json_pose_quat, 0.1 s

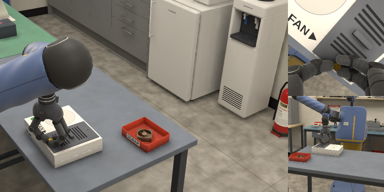R 545 -215 68, 0 -1 -100, 60 -80 0, 5, tips 0 -16 158, 15 9 159, -15 13 160. Camera 14 -1387 1020, 55 66 -51, 79 -62 5
{"arm": {"position": [0.545, -0.215, 0.068], "rotation": [0.004, 0.949, 0.315, -0.004], "gripper": 0.005, "thumb": [0.000, -0.016, 0.158], "index": [0.015, 0.009, 0.159], "middle": [-0.015, 0.013, 0.160]}}

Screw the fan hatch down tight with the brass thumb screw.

{"arm": {"position": [0.545, -0.216, 0.068], "rotation": [0.002, 0.995, 0.102, -0.001], "gripper": 0.000, "thumb": [0.000, -0.010, 0.155], "index": [0.015, 0.005, 0.157], "middle": [-0.015, 0.007, 0.157]}}
